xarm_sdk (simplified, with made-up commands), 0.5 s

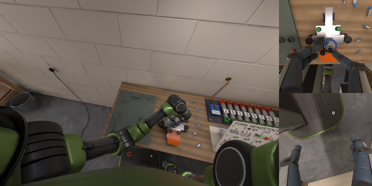R 32 -207 537, 8 -3 -100, 95 -29 9, 126, tips 0 -75 146, 12 74 147, -12 74 147. L 358 -239 998, 1 0 -100, -24 -97 0, 33, tips 0 26 145, 12 -22 146, -12 -27 147. Base. Camera 101 3 1727, 53 5 -84, 8 -100 0
right.set_servo_cartesian([31.8, -206.8, 537.4, 174.9, 0.0, 72.9])
right.set_gripper_position(850)
right.move_thumb(0.0, -74.9, 145.6)
right.move_index(11.5, 73.7, 146.7)
right.move_middle(-11.5, 73.7, 146.7)
left.set_servo_cartesian([358.3, -239.0, 997.9, 180.0, -0.4, -14.2])
left.set_gripper_position(225)
left.move_thumb(0.0, 26.2, 144.5)
left.move_index(11.5, -22.0, 145.5)
left.move_middle(-11.5, -26.6, 146.6)
base.move(0.0, 0.0, 0.0)

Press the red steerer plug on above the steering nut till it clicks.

right.set_servo_cartesian([31.8, -206.7, 537.5, 174.9, -0.1, 72.9])
right.move_thumb(0.0, -74.8, 145.6)
left.set_servo_cartesian([330.7, -111.1, 960.7, 179.7, 0.0, -13.0])
left.set_gripper_position(280)
left.move_thumb(0.0, 29.3, 144.9)
left.move_index(11.5, -28.0, 145.9)
left.move_middle(-11.5, -28.9, 146.5)
base.move(0.1, -0.1, 0.0)
